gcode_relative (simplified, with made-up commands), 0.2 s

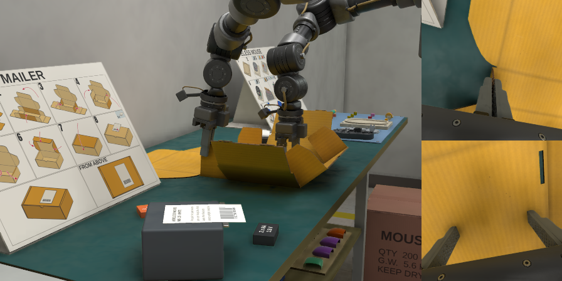R 456 -108 15, 1 0 -100, -3 -100 0, 110. L 634 53 70, 17 -1 -98, -4 -100 1, 3. Base. Camera 86 1289 379, 39 -90 -20, -92 -39 -1

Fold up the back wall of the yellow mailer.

T1 G91 G1 X0.0 Y0.0 Z0.0 A0.0 B0.0 C0.0 S109.9
T2 G91 G1 X0.0 Y0.1 Z0.0 A-0.3 B0.2 C-0.1 S1.8
